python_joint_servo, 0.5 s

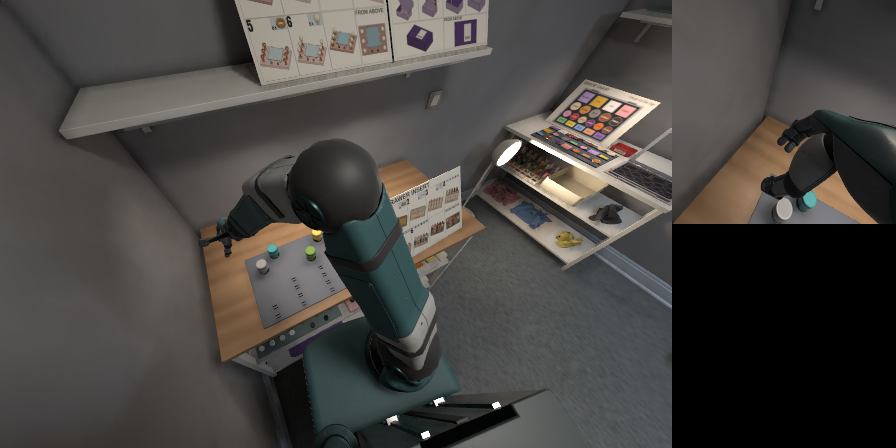R joints -39 22 117 -2 35, 481 382 265, -8 37 -92, 98 21 0, 51, tips 15 13 125, 24 80 126, 6 80 126. Torso joints 713. Base. Head -16 51. Camera 13 152 859, 60 -17 -78, -27 -96 0
arm.servo_j([-0.680, 0.392, 2.036, -0.027, 0.604])
arm.gripper.move(0.051)
arm.move_thumb(0.015, 0.013, 0.125)
arm.move_index(0.024, 0.080, 0.126)
arm.move_middle(0.006, 0.080, 0.126)
torso.move(0.713)
base.move(0.000, 0.000, 0.000)
head.move(-0.278, 0.897)

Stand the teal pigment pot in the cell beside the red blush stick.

arm.servo_j([-0.525, 0.575, 2.046, -0.217, 0.602])
arm.move_thumb(0.015, 0.014, 0.125)
arm.move_index(0.024, 0.081, 0.126)
arm.move_middle(0.006, 0.079, 0.126)
